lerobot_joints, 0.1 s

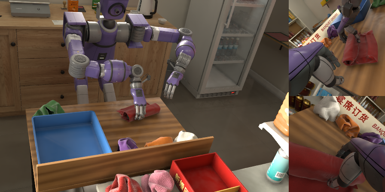R joints 112 11 -93 98 43 -87 92, 535 69 26, 0 0 -100, 100 -5 0, 57, tips 15 10 124, 21 82 125, 4 83 125, -12 83 122. L joints 111 85 -86 119 99 -38 -19, 475 258 88, 13 -12 -98, -69 70 -18, 26, tips 15 -26 124, 21 -68 125, 4 -67 125, -13 -68 122. Torso joints 338. Base. Camera 1686 -533 927, -75 40 -52, 38 91 16
{"right_j1.pos": 112.5, "right_j2.pos": 11.3, "right_j3.pos": -93.2, "right_j4.pos": 97.9, "right_j5.pos": 42.6, "right_j6.pos": -87.4, "right_j7.pos": 92.4, "right_grip.pos": 60, "right_thumb_x.pos": 14.8, "right_thumb_y.pos": 9.7, "right_thumb_z.pos": 124.2, "right_index_x.pos": 20.7, "right_index_y.pos": 81.6, "right_index_z.pos": 125.1, "right_middle_x.pos": 4.1, "right_middle_y.pos": 82.6, "right_middle_z.pos": 125.2, "right_ring_x.pos": -12.2, "right_ring_y.pos": 83.2, "right_ring_z.pos": 121.9, "left_j1.pos": 111.1, "left_j2.pos": 85.4, "left_j3.pos": -85.9, "left_j4.pos": 119.0, "left_j5.pos": 99.1, "left_j6.pos": -38.3, "left_j7.pos": -18.5, "left_grip.pos": 27, "left_thumb_x.pos": 14.9, "left_thumb_y.pos": -26.2, "left_thumb_z.pos": 124.3, "left_index_x.pos": 20.8, "left_index_y.pos": -67.7, "left_index_z.pos": 125.2, "left_middle_x.pos": 4.2, "left_middle_y.pos": -67.4, "left_middle_z.pos": 125.1, "left_ring_x.pos": -12.6, "left_ring_y.pos": -67.9, "left_ring_z.pos": 121.8, "t1.pos": 338.2, "forward.pos": 0.0, "left.pos": 0.0, "turn_left.pos": 0.0}

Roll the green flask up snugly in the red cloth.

{"right_j1.pos": 113.6, "right_j2.pos": 10.7, "right_j3.pos": -93.8, "right_j4.pos": 92.7, "right_j5.pos": 43.7, "right_j6.pos": -83.7, "right_j7.pos": 89.6, "right_grip.pos": 58, "right_thumb_x.pos": 15.4, "right_thumb_y.pos": 11.8, "right_thumb_z.pos": 124.2, "right_index_x.pos": 20.7, "right_index_y.pos": 81.8, "right_index_z.pos": 125.1, "right_middle_x.pos": 4.0, "right_middle_y.pos": 82.8, "right_middle_z.pos": 125.2, "right_ring_x.pos": -12.2, "right_ring_y.pos": 83.2, "right_ring_z.pos": 121.9, "left_j1.pos": 111.2, "left_j2.pos": 85.4, "left_j3.pos": -85.8, "left_j4.pos": 119.0, "left_j5.pos": 99.2, "left_j6.pos": -38.4, "left_j7.pos": -18.5, "left_grip.pos": 27, "left_thumb_x.pos": 14.9, "left_thumb_y.pos": -26.3, "left_thumb_z.pos": 124.3, "left_index_x.pos": 20.7, "left_index_y.pos": -67.7, "left_index_z.pos": 125.2, "left_middle_x.pos": 4.3, "left_middle_y.pos": -67.2, "left_middle_z.pos": 125.2, "left_ring_x.pos": -12.8, "left_ring_y.pos": -68.2, "left_ring_z.pos": 121.7, "t1.pos": 337.5, "forward.pos": 0.0, "left.pos": 0.1, "turn_left.pos": 0.0}
